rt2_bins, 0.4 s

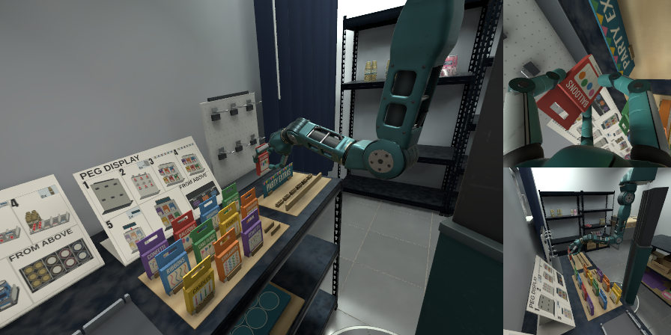R 550 122 143, 59 35 -73, -76 56 -34, 64, tips 0 -46 152, 24 14 150, -40 23 152. Base. Camera -236 462 462, 88 -31 -37, -37 -92 -11

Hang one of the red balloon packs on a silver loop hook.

0 192 116 122 128 128 128 170 128 128 128 128 128 128 128 128 128 128 128 128
